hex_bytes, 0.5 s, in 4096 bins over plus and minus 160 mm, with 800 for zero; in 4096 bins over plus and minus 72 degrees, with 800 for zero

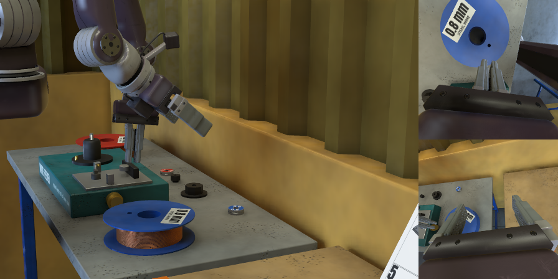R -39 226 1172, 63 64 45, 54 6 -84, 94. L -169 354 1407, -7 98 -20, -96 -12 -27, 8. Base. Camera 527, 0 22 98, 100 0 0

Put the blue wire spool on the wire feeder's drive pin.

80080080080080080000099D647BB18886E8945E7A800800800
